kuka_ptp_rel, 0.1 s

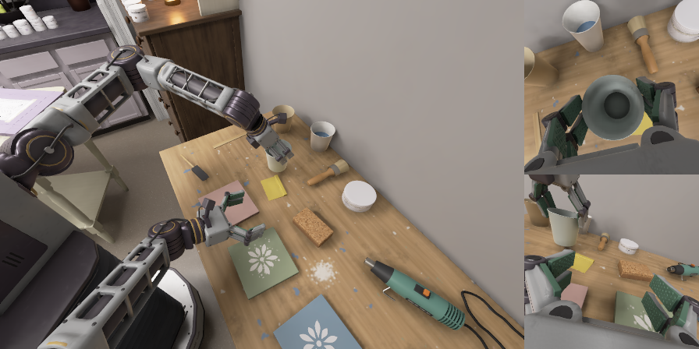R joints 102 -12 -118 92 6 -52 -63, 516 353 88, 69 68 -25, 70 -71 2, 112. L joints 26 95 -26 112 66 -75 -111, 533 593 111, 36 36 -86, 71 -71 0, 86. Torso joints 300. Camera 645 44 672, -19 60 -78, 96 27 -2

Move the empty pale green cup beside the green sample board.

L: PTP_REL {A1 1.20, A2 -4.44, A3 0.90, A4 1.18, A5 -2.98, A6 -4.55, A7 0.86}
L: GRIP(84.0)
